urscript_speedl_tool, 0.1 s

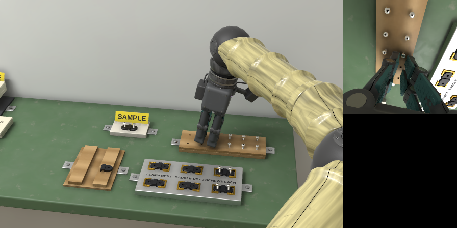R 86 692 995, -17 99 4, -27 -1 -96, 14. Camera 1533, 0 54 84, 100 0 0

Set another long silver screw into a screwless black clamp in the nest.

speedl(in_tool([0.000, 0.000, 0.000, 0.00, 0.00, 0.00]), a=5)
rq_move(223)
